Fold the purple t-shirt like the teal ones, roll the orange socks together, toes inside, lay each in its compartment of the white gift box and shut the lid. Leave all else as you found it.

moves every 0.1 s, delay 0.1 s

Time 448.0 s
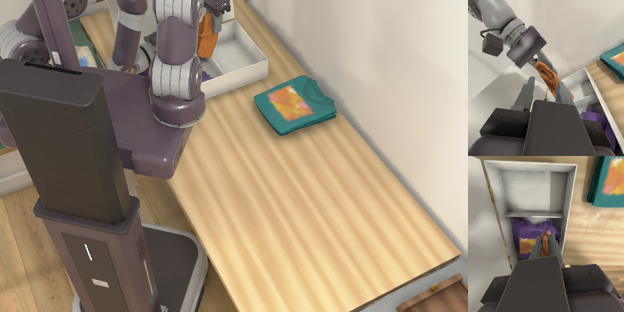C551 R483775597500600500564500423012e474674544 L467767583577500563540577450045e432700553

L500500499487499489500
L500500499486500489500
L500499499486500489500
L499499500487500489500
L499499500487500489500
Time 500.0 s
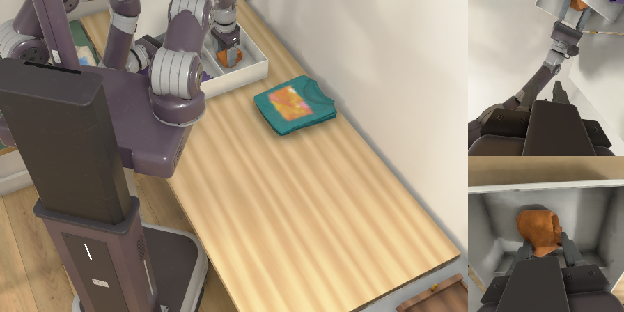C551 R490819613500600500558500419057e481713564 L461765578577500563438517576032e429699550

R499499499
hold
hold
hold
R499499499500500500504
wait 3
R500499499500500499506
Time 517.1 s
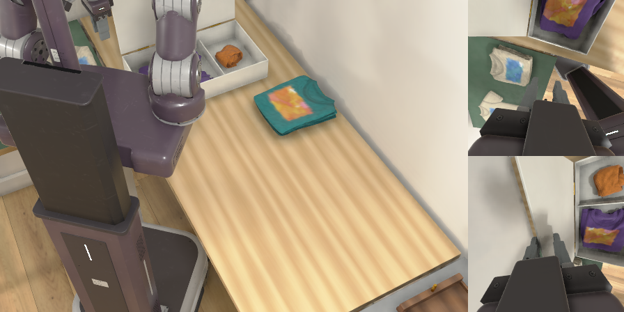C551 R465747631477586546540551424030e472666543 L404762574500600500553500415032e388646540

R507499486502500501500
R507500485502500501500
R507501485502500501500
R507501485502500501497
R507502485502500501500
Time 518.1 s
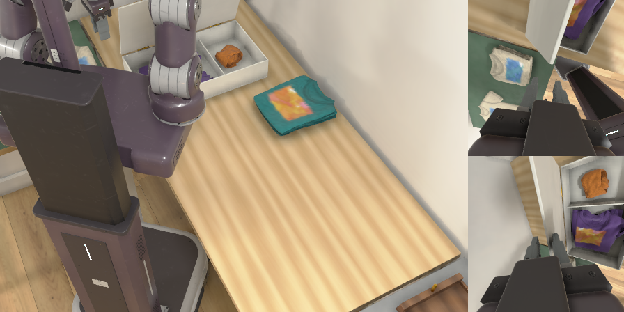C551 R472750617473581552537559428024e475661533 L404762574500600500553500415032e388646540

R507505484502500501500
R507506485502500501500
R507507484502500501500
R507507485502500501500
R507507485502500501500
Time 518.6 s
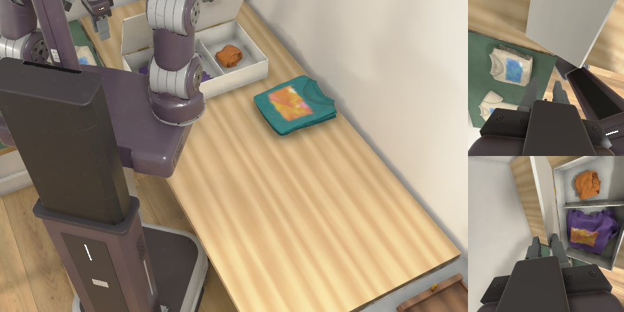C551 R476753609472578555536562431025e477662528 L404762574500600500553500415032e388646540

R506508485502500501500
R506509485503500501500
R506509485503500501500
R506509486502500502500
R506510487502500502500
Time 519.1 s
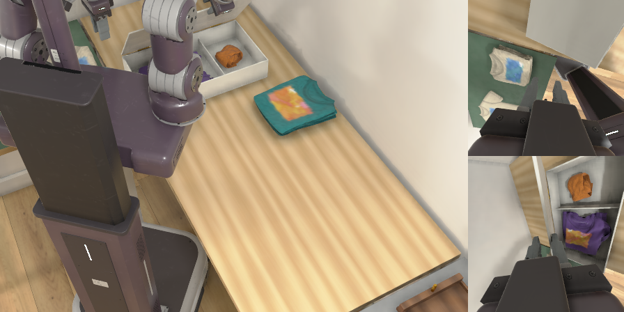C551 R480758601470575559534567434025e480665523 L404762574500600500553500415032e388646540

R506511487502500501500
R505511487502500501500
R505511487502500501500
R505511488502500501500
R505512489502500501500
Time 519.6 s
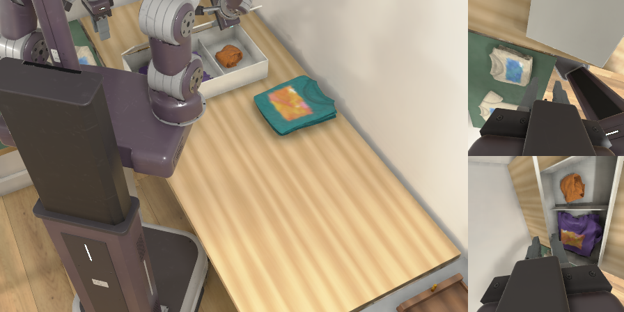C551 R483764595468572562533570436025e482669521 L405762574500600500553500415032e388646540

R505512489
R504512489501500500500
R504512490502500500500
R503512491502500501500
R503512491
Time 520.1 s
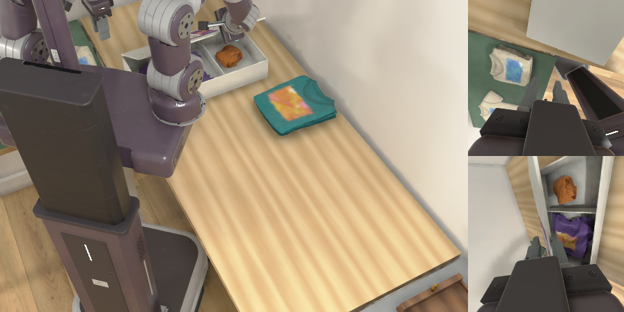C551 R486771590467569564532572439025e485674520 L405762574500600500553500415032e388646540

R503513491501500501500
R503513492
R503513492501500500500
R502512493502501500500
R502511494502501501503
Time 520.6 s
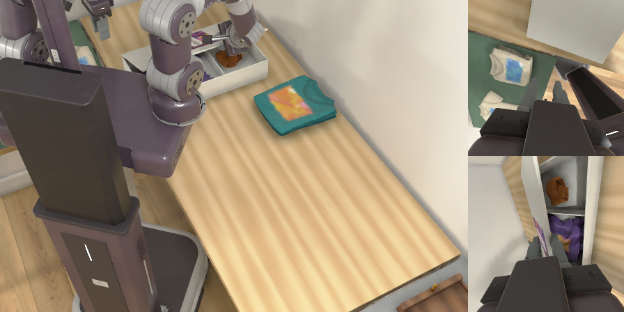C551 R488779586466568565531574440025e488679520 L405762574500600500553500415032e388646540

R501511494
R501511494501500500500
R501511495501500500500
R501511496501500501500
R501510496
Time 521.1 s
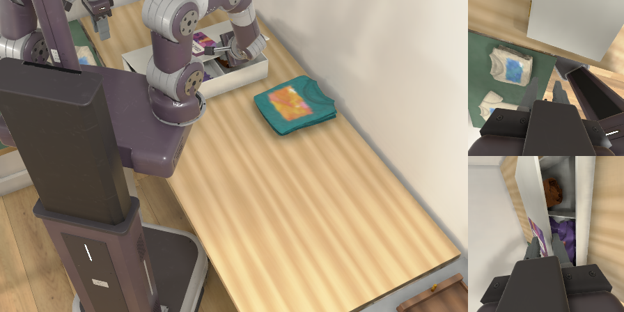C551 R489786584465565567530576442028e491686521 L405762574500600500553500415032e388646540

R501509496501500500503
R501509497501500500500
R501509497501500500500
R500507497501500500500e505507503
R500507497501500500500e506506504
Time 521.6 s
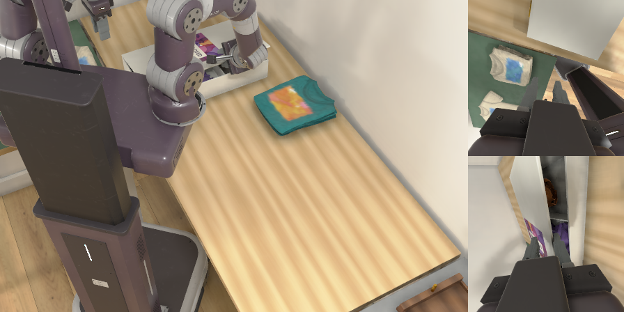C551 R490791582465564568530577443031e494691522 L405762574500600500553500415032e388646541

R500507498e506506504
R500506498501501501500
hold
hold
R499499499
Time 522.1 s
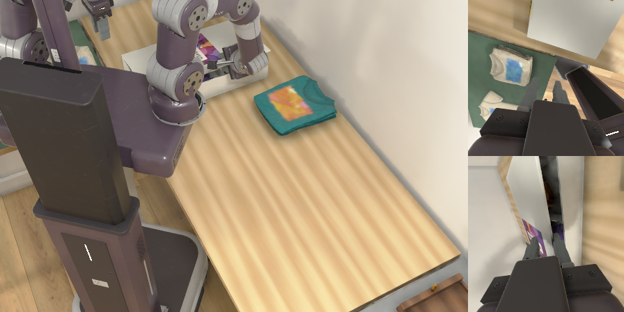C551 R490794582464563569529578444031e495693523 L405762574500600500553500416032e388646541

hold
hold
hold
R499499500
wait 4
R499500500
R499501499
R500502498
R500503498501500500500
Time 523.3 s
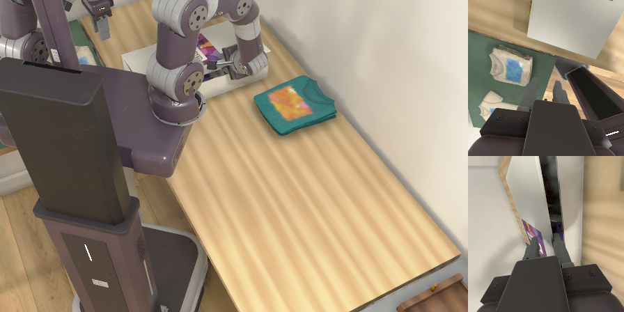C551 R490795582464563569529578444031e495694523 L405762574500600500553500416032e388646541

R500503498
R500503498
R500504498
R499504498e505503505 Le500500499
R499503498e505502505
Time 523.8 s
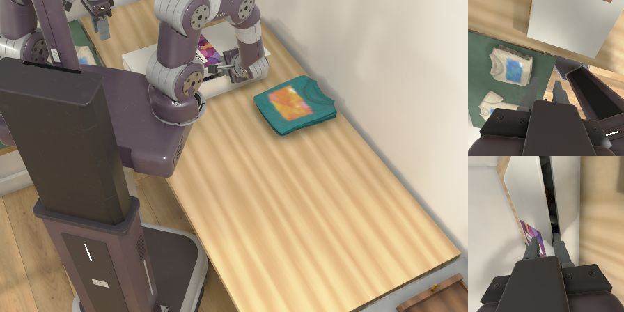C551 R490797581464562570529578444031e497696524 L405762574500600500553500416032e388646541

R500504498e505503503
R500504498
R500504498
R500504499
R500504499
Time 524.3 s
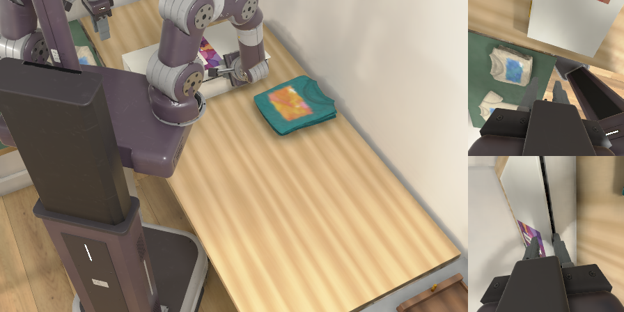C551 R491800581464562569529578445031e498697525 L405762574500600500553500415032e388646540

R499503499
R499503499
R499503499500500500503
R499503499
R499503499
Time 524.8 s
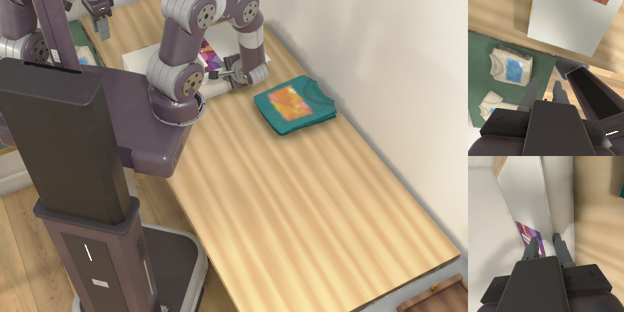C551 R491802581464563569529578444034e499700525 L405762574500600500553500415032e388646540

R499502499
R499501499
hold
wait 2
R500499498
R501498497500500500503
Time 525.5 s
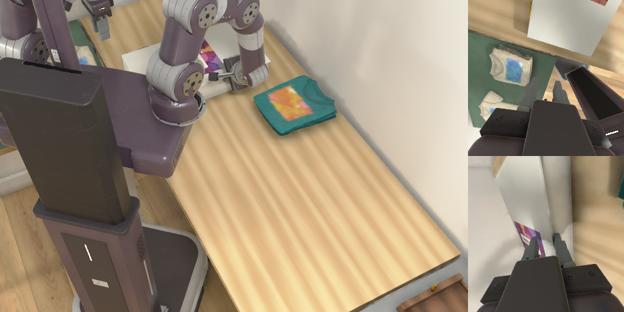C551 R491803581464563569529578444034e499701525 L405762574500600500553500415032e388646540

R501497495
R502497494499500499500
R503498492
R503497492498500499505
R503496492
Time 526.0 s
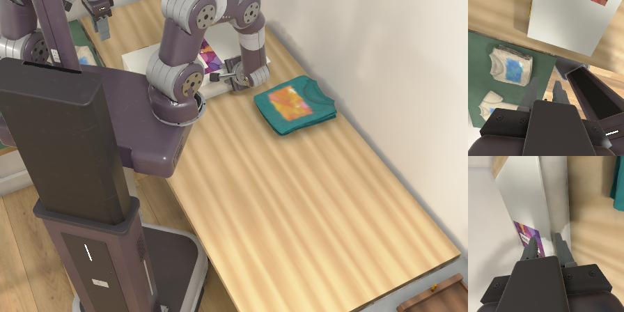C551 R492802578465563569529577444037e500700524 L405762574500600500553500415032e388646540

R503495492498500499504
R502495492498500499500
R503493493497500499504
R503490492497499498500
R503488492496500498506
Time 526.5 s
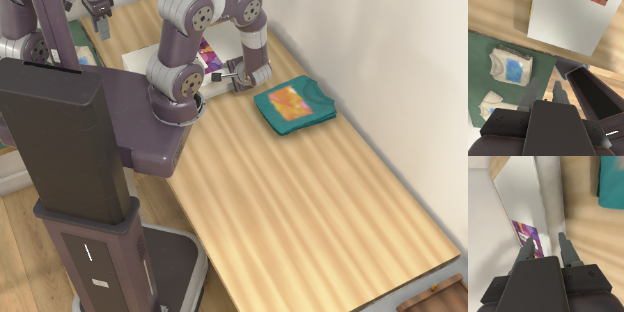C551 R494800574466567566530574441050e500696522 L405762574500600500553500415032e388646540

R503486493496500498500
R502485494496500498504
R502486494496499498500
R502485495496500498504
R501485496496500498500
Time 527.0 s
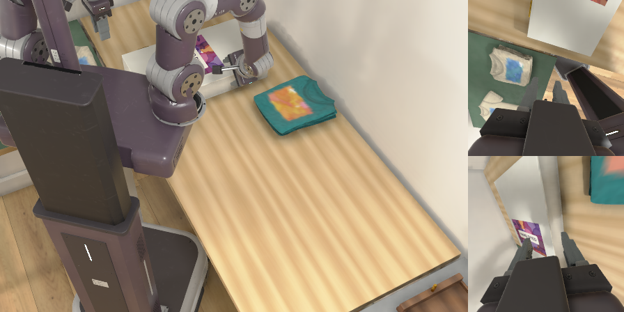C551 R496793571469573561533569436060e498686519 L405762574500600500553500415032e388646540

R500484497495499497505
R500483498495499497500
R500482498495500498504
R500482498494500498500
R500482498494500497503
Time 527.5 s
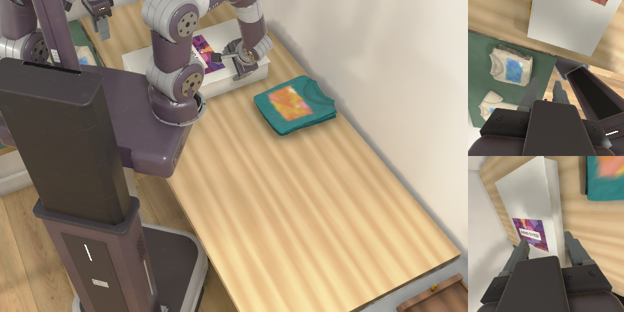C551 R496785569472579555536561430073e494676517 L405762574500600500553500416032e388646540

R500482498495500497500
R500483498495500498503
R500486498496499498500
R500488499497499498500
R500491499497500499500
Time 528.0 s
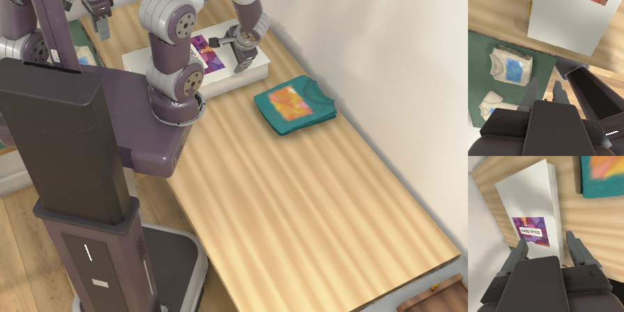C551 R497776569477585547539552424079e489665516 L405762574500600500553500415032e388646540

R500494499
R499497499499500500500
hold
hold
hold
